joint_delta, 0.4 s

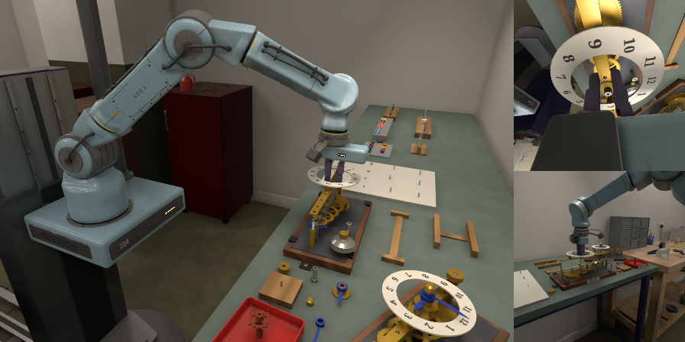R joints -11 44 14 75 -32 73 -83, 636 197 122, 0 -1 -100, 100 -1 0, 16. Torso joints 533. Base. Camera 781 -530 461, -39 83 -41, 91 42 0

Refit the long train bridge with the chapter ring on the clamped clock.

R499506499506502485508484
